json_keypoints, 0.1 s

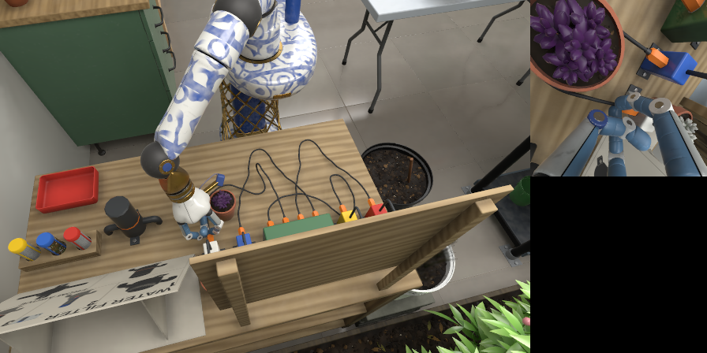R 622 -263 48, 30 21 -93, 96 -6 29, 12, tips 0 28 100, 6 0 139, -8 -1 139. Base. Camera 955 -207 818, -51 13 -85, 25 97 0
{"arm": {"points": [586.8, -288.2, 159.7, 606.9, -262.0, 43.2, 637.8, -263.9, 52.6], "thumb": [0.0, 28.2, 100.4], "index": [6.4, -0.4, 139.0], "middle": [-7.9, -1.0, 138.9]}, "base": [0.0, 0.0, 0.000]}

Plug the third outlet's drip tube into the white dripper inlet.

{"arm": {"points": [586.1, -287.4, 159.6, 610.3, -261.4, 44.3, 632.9, -262.8, 51.2], "thumb": [0.0, 27.4, 100.5], "index": [4.4, 2.1, 136.1], "middle": [-4.6, 1.1, 134.8]}, "base": [-0.1, 0.0, 0.000]}
